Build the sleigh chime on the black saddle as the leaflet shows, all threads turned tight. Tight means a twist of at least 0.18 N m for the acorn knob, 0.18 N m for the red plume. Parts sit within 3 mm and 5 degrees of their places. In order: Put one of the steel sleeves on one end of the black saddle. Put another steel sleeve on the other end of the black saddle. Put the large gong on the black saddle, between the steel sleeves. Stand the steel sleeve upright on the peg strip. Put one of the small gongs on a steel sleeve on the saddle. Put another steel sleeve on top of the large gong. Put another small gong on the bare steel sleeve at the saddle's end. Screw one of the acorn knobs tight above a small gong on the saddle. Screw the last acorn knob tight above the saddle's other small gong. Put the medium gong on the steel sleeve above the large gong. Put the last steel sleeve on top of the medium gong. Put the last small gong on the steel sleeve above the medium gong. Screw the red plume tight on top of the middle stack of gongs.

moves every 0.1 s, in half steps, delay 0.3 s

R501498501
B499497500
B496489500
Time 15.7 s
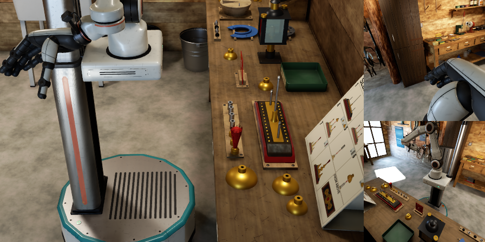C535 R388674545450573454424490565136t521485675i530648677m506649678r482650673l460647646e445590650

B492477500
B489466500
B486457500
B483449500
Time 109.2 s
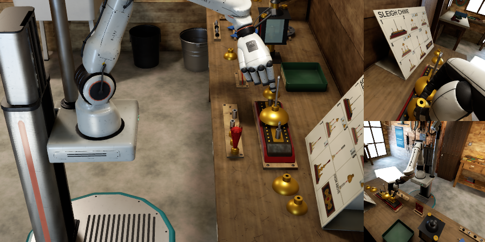C535 R573730629536593501504500400008t522545676i522584678m510565589r486561579l469559572e456632623

hold
R499512499
R499526499
R496530498
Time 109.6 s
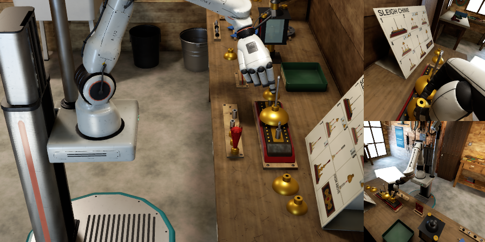C535 R573731629536593501504500400008t522545676i522584678m510565589r486561579l469559572e457632623

R496522498
hold
R499502499
R499498499
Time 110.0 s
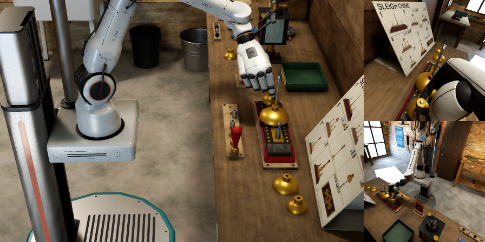C535 R573736629536593501503500400008t522545676i522584678m510565589r486561579l469559572e458633624

hold
Rt502511497i502490497
Rt501504499i501497499
R496496498t500499500i500501500
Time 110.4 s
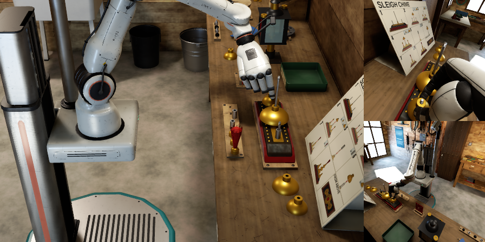C535 R573737629536593501504500400008t522545676i522584678m510565589r486561579l469559572e459633624

Rt500499500i499501500
R496492498t500498500i499501500
R493480498t500498500i499502500
R487470498t500494500i499507500m500499502r500499502l500499502
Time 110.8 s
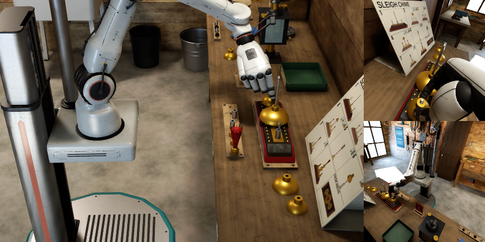C535 R573737629536593501504500400010t522544677i523586678m509565589r486561579l469559572e459633624

R482468498500500497500t500492500i499511500m500496506r500496505
R473478498t500495500m500496508r500498508l501497507
R459494497500502494500m499499509r500499505l501498504
R441512498500504492500r500500503l502497505
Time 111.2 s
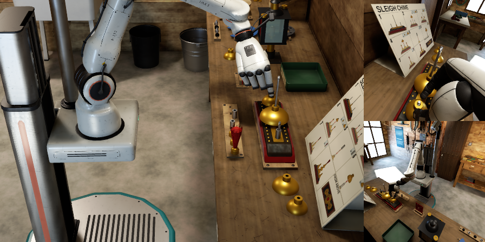C535 R571733629536593501504500400017t522539677i521591678m510564590r486560581l469559573e457632623

R422526496500504489500m500500505r500500503l501498504
R411534495500504489500m500500503r500500503
R404538494500504489500m500500503r500500503l500500502
R405540495502504490500m500501503r500500503l500501502
